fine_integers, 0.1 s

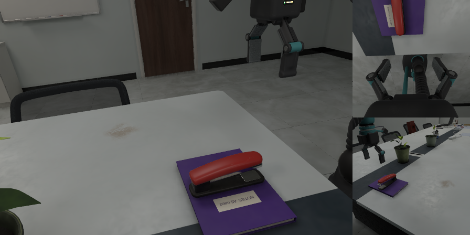R 454 73 219, 0 0 -100, 0 -100 0, 96. Camera 704 464 352, -16 -88 -45, -97 22 -8
45394,7309,21886,31410,3,-11,9598

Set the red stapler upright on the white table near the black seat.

46076,7755,20876,31414,6,-2,6800
